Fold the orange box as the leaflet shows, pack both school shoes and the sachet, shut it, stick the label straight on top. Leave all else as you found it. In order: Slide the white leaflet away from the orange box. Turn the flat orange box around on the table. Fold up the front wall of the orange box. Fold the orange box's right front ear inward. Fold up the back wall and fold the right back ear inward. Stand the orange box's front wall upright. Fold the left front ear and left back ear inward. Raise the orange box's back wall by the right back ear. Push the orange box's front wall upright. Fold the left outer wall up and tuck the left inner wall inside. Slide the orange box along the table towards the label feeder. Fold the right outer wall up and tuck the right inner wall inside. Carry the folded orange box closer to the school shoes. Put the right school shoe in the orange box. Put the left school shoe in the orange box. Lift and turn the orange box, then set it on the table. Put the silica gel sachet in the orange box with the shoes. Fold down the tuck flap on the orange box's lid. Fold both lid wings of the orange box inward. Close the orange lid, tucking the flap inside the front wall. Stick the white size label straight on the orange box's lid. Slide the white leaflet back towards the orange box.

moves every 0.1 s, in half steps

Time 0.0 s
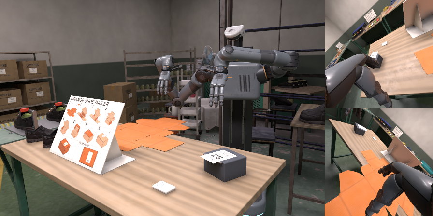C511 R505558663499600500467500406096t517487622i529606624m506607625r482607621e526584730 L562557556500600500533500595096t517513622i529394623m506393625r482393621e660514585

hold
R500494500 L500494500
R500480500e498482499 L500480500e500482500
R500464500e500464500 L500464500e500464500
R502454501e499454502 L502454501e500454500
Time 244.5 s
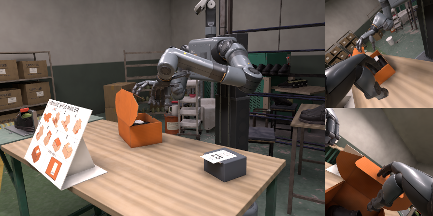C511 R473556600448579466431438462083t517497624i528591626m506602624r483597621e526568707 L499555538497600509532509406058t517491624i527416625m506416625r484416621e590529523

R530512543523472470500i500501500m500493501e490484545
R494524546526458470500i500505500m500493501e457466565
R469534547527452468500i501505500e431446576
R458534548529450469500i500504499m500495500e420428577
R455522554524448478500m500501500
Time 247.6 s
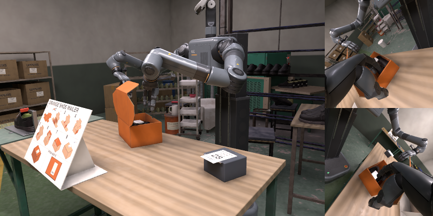C511 R437556646494599488571496430063t517506624i527586625m506586625r484586621e485525728 L483557540487599504502504400058t517491624i527416625m506416625r484416621e574529525

R452506432494450524500t500503500i500497500m500496500r500497500 L417508512487550520500
R460500444493448522500t500499500m500499500 L434502510490550520500
R467498461493448515500t500504500i500495500m500497500 L450500502493552515500
R474500472494448508500t500501500i500499500m500499500e468472437 L460500499497552510500e433454514
R490500467494458505500t500503500i500498500m500498500e476470456 L466500517499542507500e452450506
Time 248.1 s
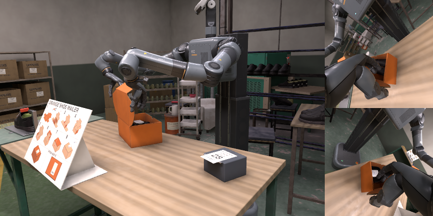C511 R427556634489597477596504471057t517510624i527582625m506584625r484585621e473522706 L467558542476597507456496410058t517491624i527416625m506416625r484416621e551522531

R509500459495472504500t500500499i500502500m500500499e486484469 L476498534502528507500e469470507
R515498471496488502500 L489498530502514504500
Rt500499500m500501500
L502498501
R500502500500500500500
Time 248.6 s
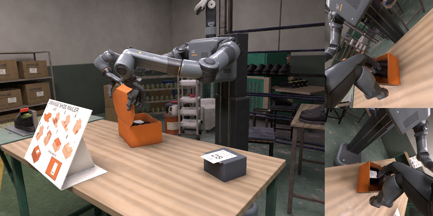C511 R429556629490596474598505480058t517509624i527584625m506584625r484585621e472520701 L465557546475596510448495415058t517491624i527416625m506416625r484416621e547518532

hold
R500500500
hold
R500496500
R500498500
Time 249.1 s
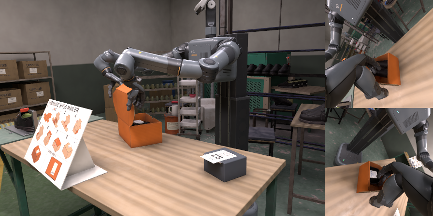C511 R429556629490596474598505480058t517509624i527584625m506584625r484585621e472520701 L465557546475596510448495415058t517491624i527416625m506416625r484416621e547518532

hold
hold
hold
R505500504496508502500t500505500i500495500m500495500r500495500 L504500501502494504500t500496500i500504500m500505500r500505500
R509500505492514501500 L509500502504486508500
R512498504490516500500t500505500i500495500m500495500r500495500 L513500503507484508500t500496500i500504500m500505500r500505500
